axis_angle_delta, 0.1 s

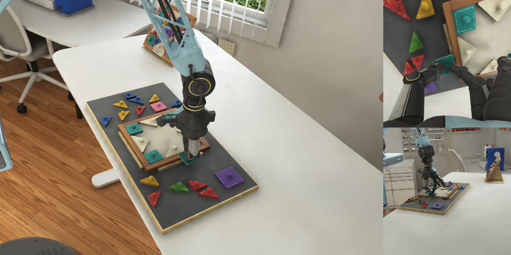R 637 -132 94, 3 6 -100, 29 95 7, 8, tips 0 -17 176, 30 116 164, 0 14 178, -30 113 166. Base. Camera 229 -751 822, 42 63 -65, 87 -49 8

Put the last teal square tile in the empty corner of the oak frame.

position: 2.9 3.8 0.6; rotation: 0.00 0.00 -1.00 2.0; gripper: 0.0; thumb: 0.0 0.3 -0.1; index: 0.0 -0.5 0.4; middle: 0.0 -0.4 -0.1; ring: 0.0 -0.2 0.2
